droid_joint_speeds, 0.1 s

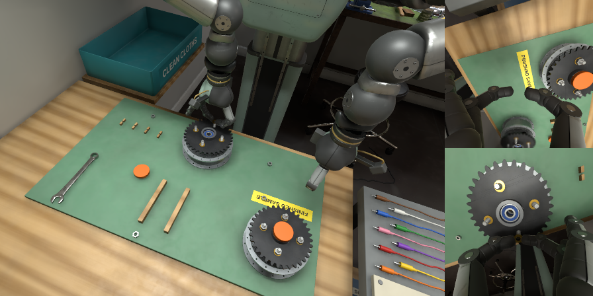R joints 99 24 -114 132 -69 -7 -57, 345 -92 103, 0 0 -100, -31 -95 0, 9, tips 0 -15 129, 23 82 143, 0 12 131, -23 83 143. L joints 111 41 -122 117 -67 6 -35, 463 209 144, 0 0 -100, 95 -31 -1, 16, tips 0 18 129, 23 -102 129, 0 -16 131, -23 -102 130. Torso joints 761. Base. Camera 869 65 626, -64 -15 -76, -34 94 10

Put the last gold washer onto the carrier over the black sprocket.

[-0.04, 0.00, -0.03, -0.02, 0.01, -0.04, -0.03, 1.00, 0.000, 0.000, 0.000, 0.000, 0.000, 0.000, 0.000, 0.000, 0.000, 0.000, 0.000, 0.000, 0.00, 0.00, 0.00, 0.00, 0.00, 0.00, 0.00, 0.87, 0.000, 0.000, 0.000, 0.000, 0.000, 0.000, 0.000, 0.000, 0.000, 0.000, 0.000, 0.000, 0.000, 0.000, 0.000, 0.00]
